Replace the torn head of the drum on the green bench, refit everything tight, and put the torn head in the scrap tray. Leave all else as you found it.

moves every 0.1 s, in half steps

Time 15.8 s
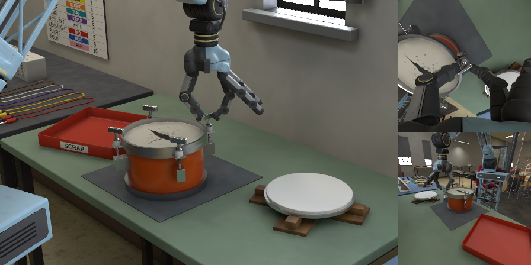C522 R501647642501600500600499509020t500477676i530625657m500521678r470625657e445516561

R502500500500396502500
R502500500500398500500
R500500500500398500500
R502500500500414500500
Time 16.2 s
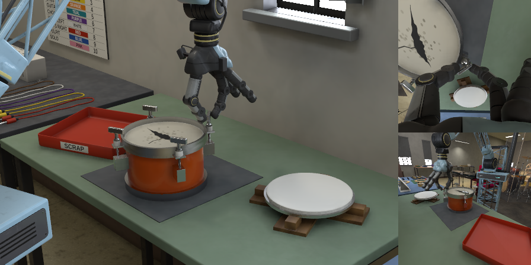C522 R501647642500600500569500573020t500477676i530625657m500520678r470625657e452517556

R502500500500452500500t500502499
hold
R500500500500500500500
Rm500500499
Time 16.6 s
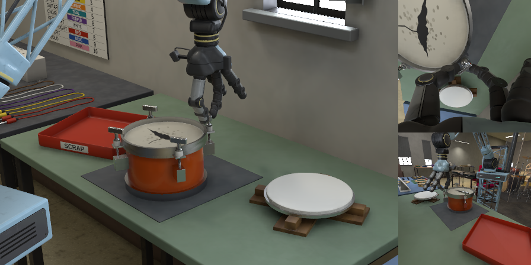C522 R501647642500600500552500586020t500477676i530625657m500520678r470625657e454517555

R500498500500496500500
R500498500500464500500m500501500
R502498500500428500500
R502492500500460500500
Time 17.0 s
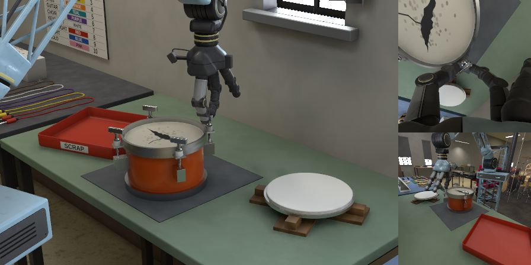C522 R501647642500600500530500595020t500477676i530625657m500521678r470625657e456518553

R502480500500530500500
R498468500500584500500e469484510
R498464500500602500500e465482510
R500472500500604500500t500500501
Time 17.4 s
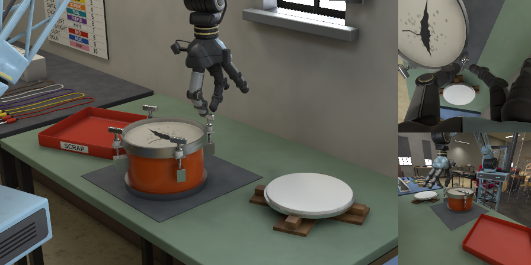C522 R501642642500600500565500576019t500478675i530625657m500521678r470625657e452515554

R500486500500604500500t500499500
R498496500500602500500
R500500500500602500500t500499500
R500500500500602500500
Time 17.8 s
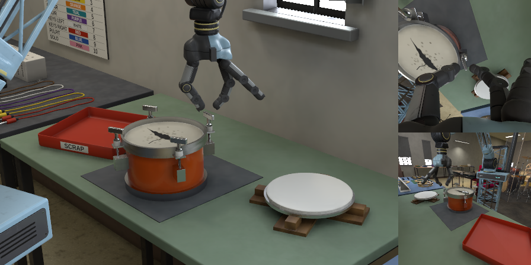C522 R501640642500600500599500515020t500478676i530625657m500521678r470625657e445514558

R498500500500602500500
R498500500500602500500
R500500500502602500500
R500500500500600500500
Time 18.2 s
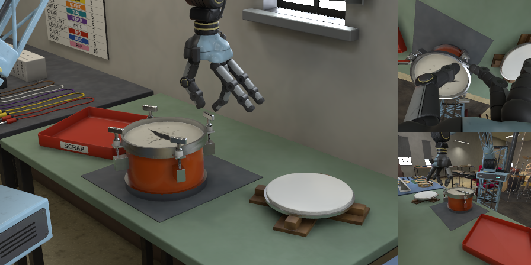C522 R501640642500600500584500446020t500477676i530625657m500521678r470625657e439513563

R500500500500600500500
R500500500500602500500e473504521
R500500500500602500500
R500500500500602500500
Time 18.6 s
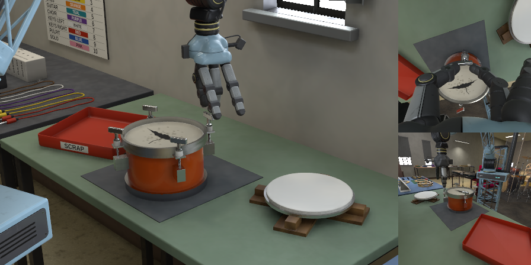C522 R501640642500600500529500404020t500477676i530625657m500521678r470625657e433514567

R498504500500602500500
R498516500500602500500
R500528500500592500500
R500534500498530500500
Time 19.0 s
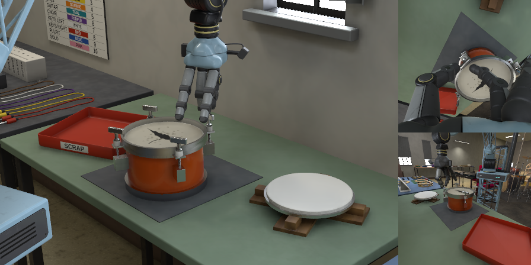C522 R501643642500600501461501408020t500477676i530625657m500521678r470625657e427516573

R500532500498456498500
R502518498500410498500
R502506498500396500500e540492472
R500500500500396500500m500499500
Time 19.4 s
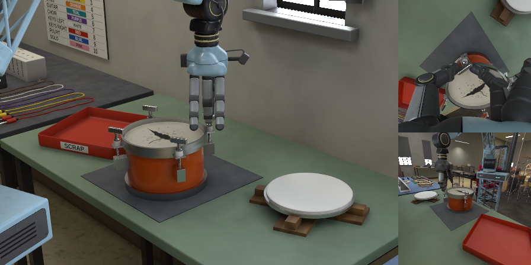C522 R501647642500600500505500400021t500477676i530625657m500521678r470625657e432517572

R500498500500396500500
R500500500500396500500
R500500500500396500500t500501500
R502500500500396500500
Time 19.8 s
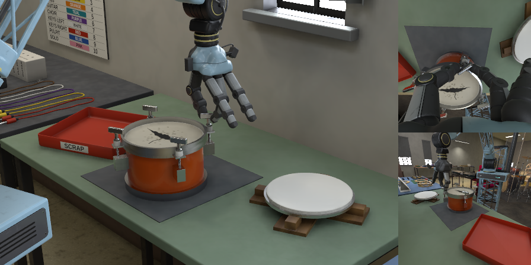C522 R501647642500600500570499429022t500477676i530625657m500522678r470625657e438516567

R500498500500396500500m500498499
R500500500500396502500
R502500500500398502500e541502470
R502500500500398500500
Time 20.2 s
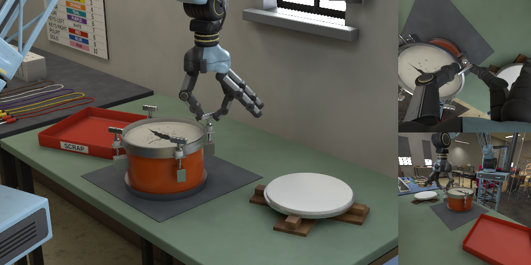C522 R501647642500600500600500493021t500477676i530625657m500521678r470625657e445516562

R500500500500396500500t500502500m500498500
R500500500500396500500m500498500
R500500500500396500500
R500500500500398500500t500502499
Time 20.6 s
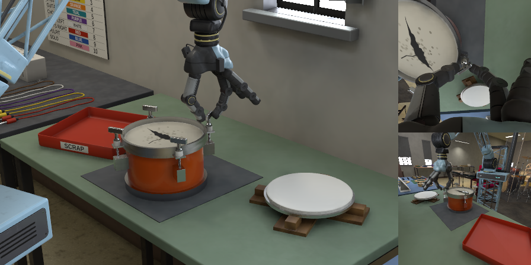C522 R501647642500600500579500561020t500477676i530625657m500520678r470625657e452517557

R500500500500398500500e540510474
R502500500498396500500
R502494498500426500500
R500484500500500500500t500502499
